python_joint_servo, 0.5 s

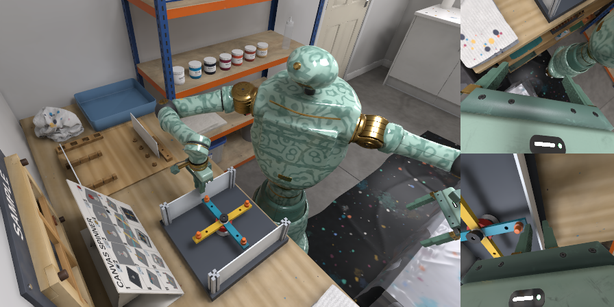R joints 77 63 -67 126 126 -121 130, 403 -275 125, 0 1 -100, -47 -88 -1, 22. L joints -25 80 61 110 163 -122 -10, 361 411 274, 15 -54 -83, -96 -27 1, 110. Torso joints 287. Base. Camera 986 63 934, -68 -26 -68, -40 92 4
right.servo_j([1.347, 1.106, -1.161, 2.195, 2.196, -2.120, 2.270])
right.gripper.move(0.022)
left.servo_j([-0.429, 1.397, 1.057, 1.926, 2.847, -2.126, -0.166])
left.gripper.move(0.110)
torso.move(0.287)
base.move(0.000, 0.000, 0.000)

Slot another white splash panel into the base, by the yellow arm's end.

right.servo_j([1.353, 1.302, -1.058, 2.193, 2.333, -2.172, 1.813])
